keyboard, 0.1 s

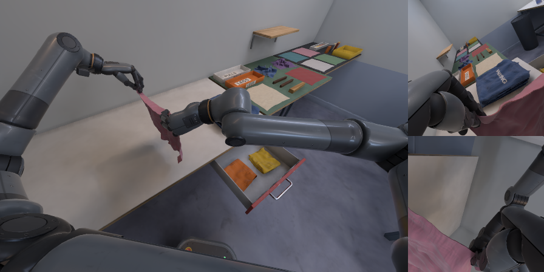R -107 308 345, -58 37 73, -74 14 -66, 0, tips 11 45 122, 24 48 124, 6 54 128, -13 48 121. L -275 307 527, 26 96 7, -75 25 -62, 0, tips 12 -49 122, 24 -50 125, 6 -58 127, -13 -48 121. Base. Head 9 49. Camera 1437, 0 75 66, 100 0 0

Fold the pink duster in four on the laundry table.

R> a17 s2 L> a17 f4 s3
